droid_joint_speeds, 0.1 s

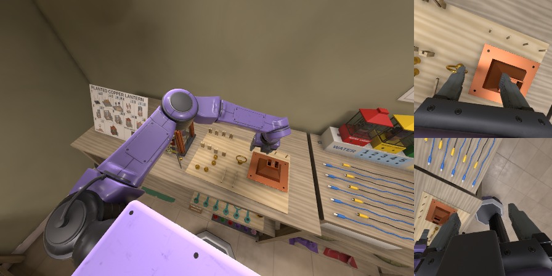R joints 167 17 -23 85 16 -91 48, 460 -483 400, 0 0 -100, -71 -71 0, 94. L joints 104 3 63 73 74 79 58, 578 -25 147, 25 5 -97, 21 -98 0, 66. Torso joints 842. Base. Head 26 50. Camera 120 32 693, 58 28 -77, 44 -90 0

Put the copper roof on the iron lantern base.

[-0.01, -0.01, 0.01, -0.01, 0.01, 0.00, 0.01, 0.00, -0.01, 0.00, 0.00, -0.01, 0.00, 0.00, -0.01, 0.30, 0.000, 0.000, 0.000, -0.42, 0.00, 0.00]
